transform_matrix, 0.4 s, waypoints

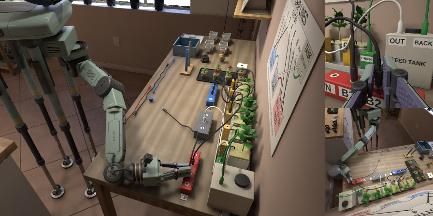R 712 -632 62, 100 0 3, -1 -100 2, 11. Base. Camera 610 -1104 724, 4 78 -63, 100 -6 -1
matrix: -0.030 -0.006 1.000 0.712 0.022 -1.000 -0.005 -0.632 0.999 0.022 0.030 0.062; gripper: 0.011
base: 0.000 0.000 0.000

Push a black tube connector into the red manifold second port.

matrix: -0.010 -0.004 1.000 0.713 0.016 -1.000 -0.004 -0.632 1.000 0.016 0.010 0.061; gripper: 0.026
